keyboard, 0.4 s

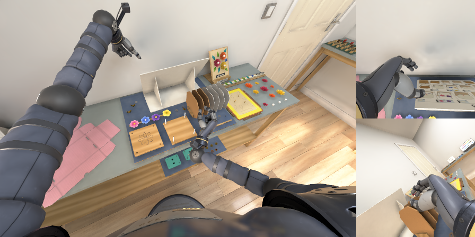R 127 503 425, -26 -14 96, 90 -39 19, 13, tips 15 33 124, 23 61 126, 6 60 125, -10 40 66, -21 39 60. L -223 342 661, 45 86 23, 67 -16 -72, 67, tips 15 -6 124, 24 -87 125, 6 -88 125, -10 -40 66, -21 -39 60. Base. Head -8 53. Camera 679, 0 80 60, 100 0 0

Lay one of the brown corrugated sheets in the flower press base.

R> d13 f56 s18 k9 j14 L> x1
